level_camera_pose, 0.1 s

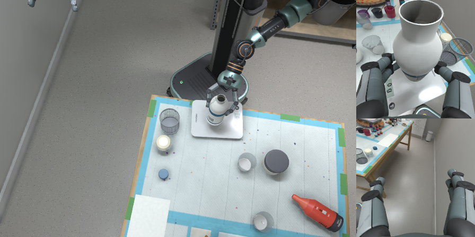R -457 838 782, -7 46 -89, -97 -24 -5, 126, tips 0 -75 146, 12 74 147, -12 74 147. L 158 1029 453, -35 56 -75, -91 1 42, 60, tips 0 40 145, 12 -36 146, -12 -37 147. Camera 1979, 0 93 37, 100 0 0
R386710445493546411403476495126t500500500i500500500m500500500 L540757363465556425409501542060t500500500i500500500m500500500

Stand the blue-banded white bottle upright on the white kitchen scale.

L537763365464556425410500543045t500474494i500521496m500519496
